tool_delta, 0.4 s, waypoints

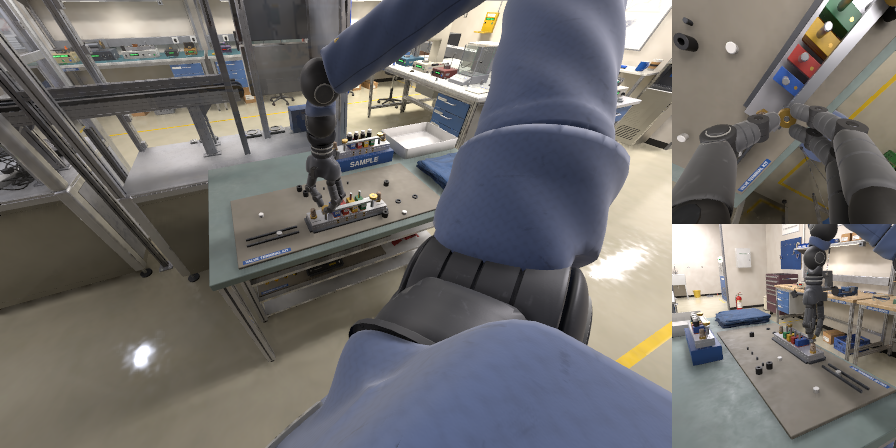R -38 480 588, 0 100 0, 83 0 -55, 12, tips 0 -17 175, 15 17 177, -15 18 177. Base. Head -48 44. Camera 585, 0 70 72, 100 0 0

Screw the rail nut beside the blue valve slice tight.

R502501501499500590498t500502499i500501501m500498499 B500500500 E500500
